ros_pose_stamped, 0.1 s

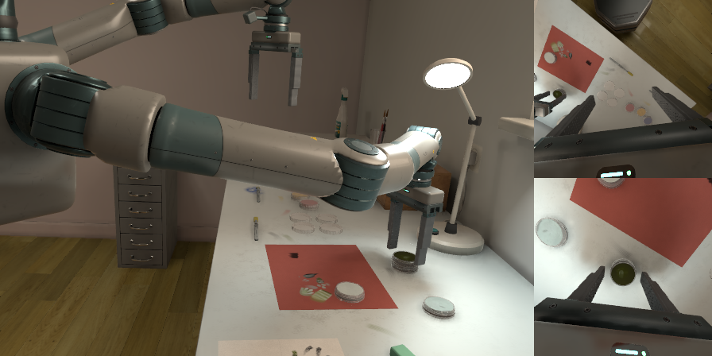R 726 -487 44, 0 0 -100, 34 94 0, 81. L 668 -92 358, 0 0 -100, 0 100 0, 128. Camera -227 -903 494, 71 65 -28, 68 -73 5
right_pose: {position: {x: 0.7256, y: -0.4867, z: 0.0436}, orientation: {x: -0.175, y: -0.985, z: 0.000, w: 0.001}}
right_gripper: {position: 0.0807}
left_pose: {position: {x: 0.6680, y: -0.0918, z: 0.3581}, orientation: {x: 0.001, y: -1.000, z: -0.001, w: 0.001}}
left_gripper: {position: 0.1280}

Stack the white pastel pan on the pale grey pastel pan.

right_pose: {position: {x: 0.6874, y: -0.4832, z: 0.0636}, orientation: {x: -0.199, y: -0.980, z: 0.000, w: 0.002}}
right_gripper: {position: 0.0837}
left_pose: {position: {x: 0.6677, y: -0.0919, z: 0.3582}, orientation: {x: 0.001, y: -1.000, z: 0.000, w: 0.001}}
